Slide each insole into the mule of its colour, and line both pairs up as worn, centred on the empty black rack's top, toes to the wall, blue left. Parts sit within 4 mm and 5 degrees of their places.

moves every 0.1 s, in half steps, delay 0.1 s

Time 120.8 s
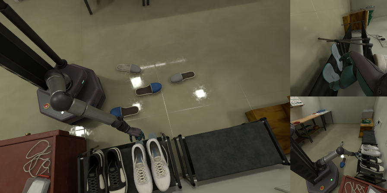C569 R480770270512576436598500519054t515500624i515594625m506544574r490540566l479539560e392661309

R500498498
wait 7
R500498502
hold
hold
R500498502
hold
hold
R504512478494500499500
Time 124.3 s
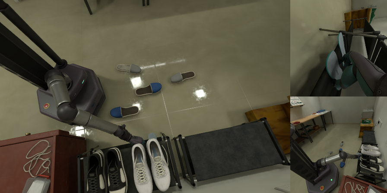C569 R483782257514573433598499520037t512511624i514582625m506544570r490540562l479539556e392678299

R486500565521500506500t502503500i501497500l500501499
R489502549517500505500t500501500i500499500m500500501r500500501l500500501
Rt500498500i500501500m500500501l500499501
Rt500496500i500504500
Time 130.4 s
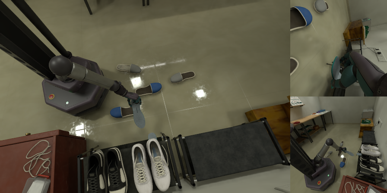C569 R476758338513581444598499522041t515509624i515584625m506545562r490543556l478542551e394641348

B499513500
hold
hold
hold
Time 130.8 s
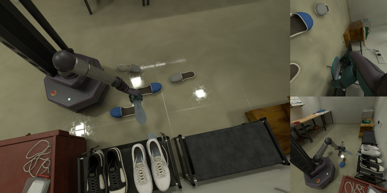C569 R477758343513581444598499521041t515509624i515584625m506545562r490543556l478542551e397641355

R500498502
hold
hold
hold
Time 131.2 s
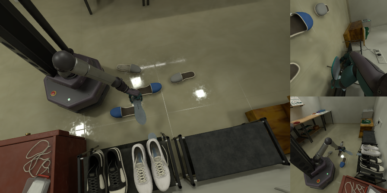C569 R477758343513581444598499521041t515509624i515584625m506545562r490543556l478542551e397641355

R498498477497512493500
R496498457492520488500
R504496448485518483500
R514490456479506480500
R527484475475488481500
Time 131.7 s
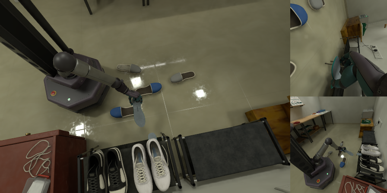C569 R477758337513579439599494514041t515509624i515584625m506545562r490543556l478542551e397642354

R534482492475476481500
R534490512478466486500
R531500528481460490500e502528466
R527510540485456495500e500528465
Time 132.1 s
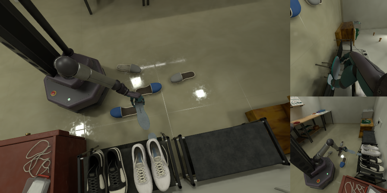C569 R483755334528567431596486525041t515509624i515584625m506545562r490543556l478542551e399646350

R522516545486454499500e498530465
R515520550488454500500
R511522551489454502500
R504526554491454502500
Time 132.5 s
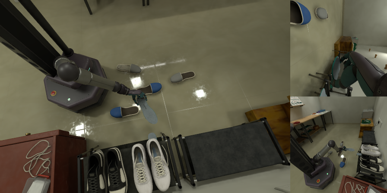C569 R488757342546561436585489551041t515509624i515584625m506545562r490543556l478542551e399651344

R500528553491454504500
R492532555493454507500
R488534555493454507500
R480536555492456509500
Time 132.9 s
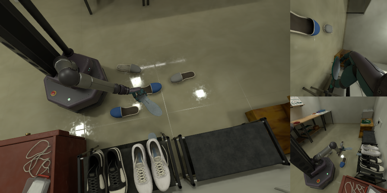C569 R489762352561559447569494572041t515509624i515584625m506545562r490543556l478542551e398655339

R476538554492456509500
R470540553494456511500e478542453
R466540553496454509500e470552444
R460538552496454509500e463560438
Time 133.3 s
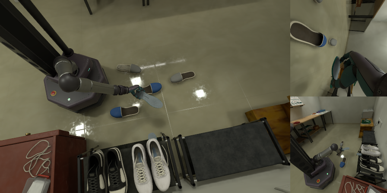C569 R486769362570561462547501588041t515509624i515584625m506545562r490543556l478542551e396661333

R456536553498454510500e455568435
R452534550498456510500e458566443
R451534546498458510500e484532475
R445534543498458512500e519492516
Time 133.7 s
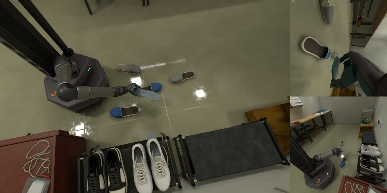C569 R479776372574564480522504597041t515509624i515584625m506545562r490543556l478542551e390671323

R437536541497456514500
R430538540499454516500
R424538535499456518500
R422538528500460520500
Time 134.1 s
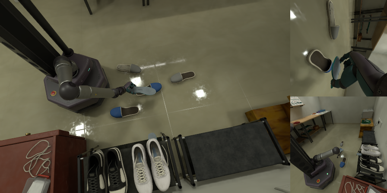C569 R469782379572569498497507600041t515509624i515584625m506545562r490543556l478542551e394668328

R423536520502466523500
R435532512504480523500
R451528503508494524500
R471520501507504518500
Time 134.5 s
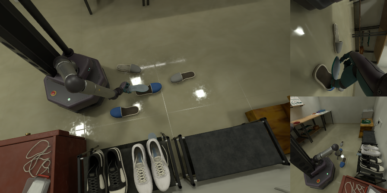C569 R455789384562578513476504597041t515509624i515584625m506545562r490543556l478542551e402665336

R486510499
hold
hold
hold
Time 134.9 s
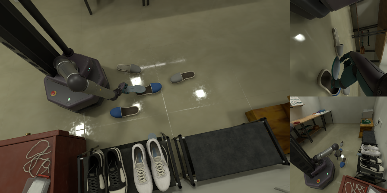C569 R451792384556582514477499597041t515509624i515584625m506545562r490543556l478542551e404666337

hold
hold
R500498498
hold
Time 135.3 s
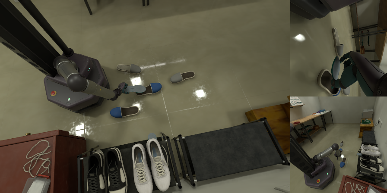C569 R451792384556582514477499597041t515509624i515584625m506545562r490543556l478542551e404666337

hold
R500500498
hold
hold
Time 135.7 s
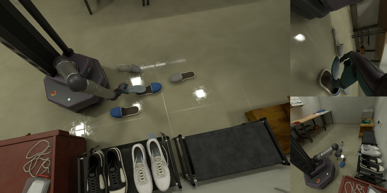C569 R451792384556582514477499597041t515509624i515584625m506545562r490543556l478542551e404666337

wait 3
R511526504
R523552506e526556493
R531572510e534576492
R537576509500498500500e535580496
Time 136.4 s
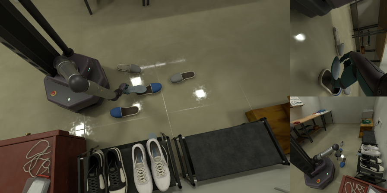C569 R453796384556582514477499597041t515509624i515584625m506545562r490543556l478542551e406670337

R548576513
R564574516
R580562519
R589546523
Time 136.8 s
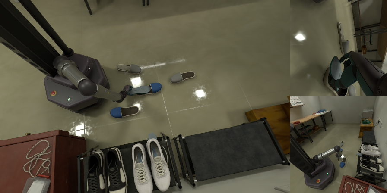C569 R461809386555582515476499597041t515509624i515584625m506545562r490543556l478542551e413683338

R590532521
R583524522
R572518517
R560512515t500512499i501488499
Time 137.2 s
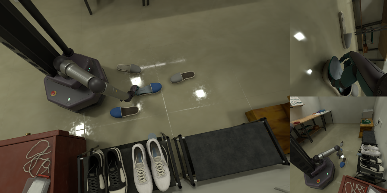C569 R476816390555582515476499597041t515509624i515584625m506545562r490543556l478542551e422692347

R539508509t500504500i500496500
Rt500499500i500501500
Rt500497500i500503500
Rt501495500i500505500
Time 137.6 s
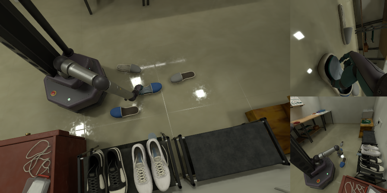C569 R484818392555582514476499597042t514508624i515585625m506545562r490543556l478542551e425696352

Rt501493500i500507500m500499505r500498504l501498502
Rt502494500i500505500m500498507r500499503l500499503
Rt500498500i500502500m500498508r500498507l501498506
R500494500m500500506r500499504l500499504
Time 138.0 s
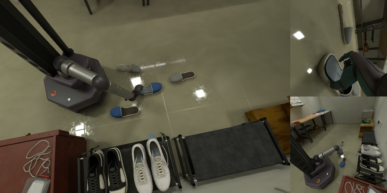C569 R484819392555582514476499597052t515501624i515592625m506544567r490542558l478540553e426696352

R498478500t500501500m500501505r500500504l500500502
R494456499r500500502l500500502e490462490
R483426495r500500502e479432482
R467404492r500500502
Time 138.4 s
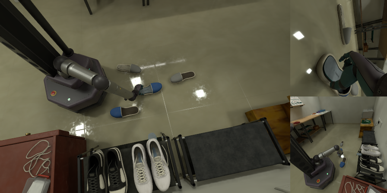C569 R484816392555582514476499597051t515502624i515592625m506544574r490541563l478540557e425693352

R452392487r500500502l501500501
R443398487r500499501l501500501
R455430490r500499501
hold
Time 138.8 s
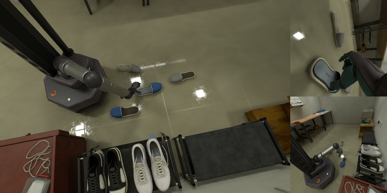C569 R477799390556582514476499597051t515502624i515592625m506544574r490541566l479539559e419676348

R492490499
hold
hold
hold
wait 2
